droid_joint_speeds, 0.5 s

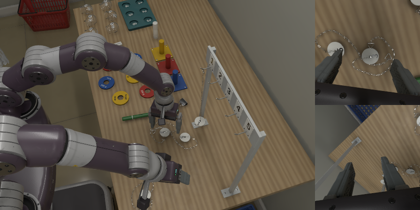R joints 2 9 20 105 10 19 -76, 516 -194 1058, 46 4 -88, -81 43 -41, 52. L joints -8 57 7 75 14 42 57, 551 87 864, -1 -16 -99, -87 49 -7, 94. Torso joints 717. Camera 421 -480 1875, 10 55 -83, 98 -22 -3

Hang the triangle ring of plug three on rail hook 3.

[0.00, 0.00, 0.00, 0.00, 0.00, 0.00, 0.00, 0.44, -0.04, 0.05, -0.04, -0.07, 0.10, 0.16, 0.24, 0.00, 0.000]
